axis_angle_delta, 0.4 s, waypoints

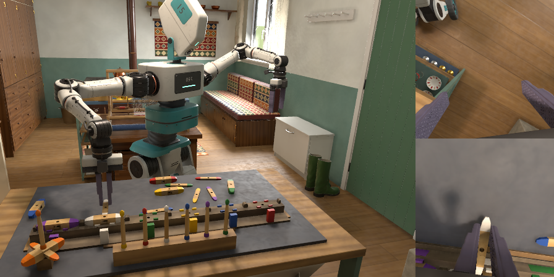R 277 -616 69, 5 -4 -100, 62 78 0, 17. L 440 419 259, 0 0 -100, 0 100 0, 128. Base. Camera 1126 -1214 630, -55 78 -31, 81 58 3

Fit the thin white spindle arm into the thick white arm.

right position: 3.6 -2.8 0.0; rotation: 0.18 -0.98 -0.03 0.3; gripper: 0.0
left position: 0.0 0.0 0.0
base: 0.0 0.0 0.0
